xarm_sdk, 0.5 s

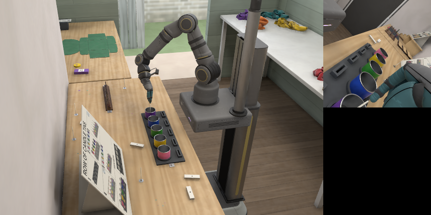R 356 -25 101, 0 19 -98, 1 98 19, 6, tips 12 26 105, 13 52 105, 5 37 62. Base. Camera 619 1413 971, -19 -83 -53, -98 21 1
arm.set_servo_cartesian([356.1, -24.6, 101.4, 168.9, -0.1, 179.6])
arm.set_gripper_position(68)
arm.move_thumb(12.5, 25.5, 104.8)
arm.move_index(12.8, 52.3, 105.4)
arm.move_middle(5.2, 36.8, 62.2)
base.move(0.0, 0.0, 0.0)

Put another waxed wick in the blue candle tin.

arm.set_servo_cartesian([379.2, -103.9, 120.8, 171.3, -0.1, 170.0])
arm.move_thumb(12.4, 25.2, 104.0)
arm.move_index(12.8, 52.1, 105.6)
arm.move_middle(5.2, 36.7, 61.5)
base.move(0.0, -0.1, 0.0)
